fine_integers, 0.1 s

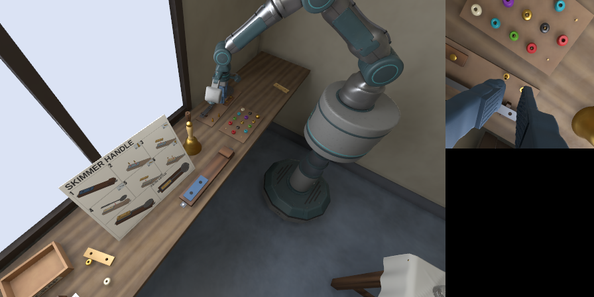R 547 357 157, -1 -1 -100, -40 92 -1, 19. Base. Camera 36 999 863, 35 -47 -81, -76 -65 5
54709,35679,15725,6422,-30591,155,1902,0,0,0

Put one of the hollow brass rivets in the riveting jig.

57141,39089,10544,8110,-30286,10,1903,0,1,1
